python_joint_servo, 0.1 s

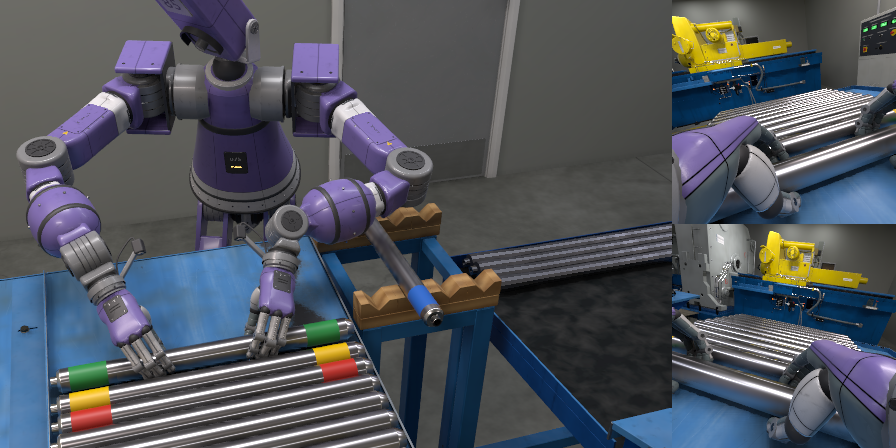R joints 105 32 -89 67 98 -28 15, 686 -50 954, 3 49 -87, 93 30 20, 43, tips 16 19 124, 21 78 125, 4 76 125, -12 76 121. L joints 97 41 -83 101 27 -57 99, 639 94 953, 31 -37 -88, -93 -30 -20, 41, tips 16 -21 124, 21 -79 126, 4 -75 125, -12 -74 121. Torso joints 431. Base. Camera 1742 233 1843, -86 0 -50, -1 100 2
right.servo_j([1.825, 0.550, -1.552, 1.163, 1.719, -0.488, 0.253])
right.gripper.move(0.043)
right.move_thumb(0.016, 0.019, 0.124)
right.move_index(0.021, 0.078, 0.125)
right.move_middle(0.004, 0.076, 0.125)
right.move_ring(-0.012, 0.076, 0.121)
left.servo_j([1.696, 0.723, -1.444, 1.754, 0.469, -0.998, 1.732])
left.gripper.move(0.041)
left.move_thumb(0.016, -0.021, 0.124)
left.move_index(0.021, -0.079, 0.126)
left.move_middle(0.004, -0.075, 0.125)
left.move_ring(-0.012, -0.074, 0.121)
torso.move(0.431)
base.move(0.000, 0.000, 0.000)

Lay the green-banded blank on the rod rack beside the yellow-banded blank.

right.servo_j([1.818, 0.547, -1.555, 1.158, 1.719, -0.488, 0.247])
right.gripper.move(0.053)
right.move_thumb(0.015, 0.012, 0.125)
right.move_index(0.021, 0.077, 0.125)
right.move_middle(0.004, 0.082, 0.125)
right.move_ring(-0.012, 0.079, 0.121)
left.servo_j([1.689, 0.719, -1.449, 1.751, 0.464, -1.001, 1.734])
left.gripper.move(0.053)
left.move_thumb(0.014, -0.011, 0.125)
left.move_index(0.021, -0.078, 0.126)
left.move_middle(0.004, -0.080, 0.124)
left.move_ring(-0.012, -0.080, 0.121)
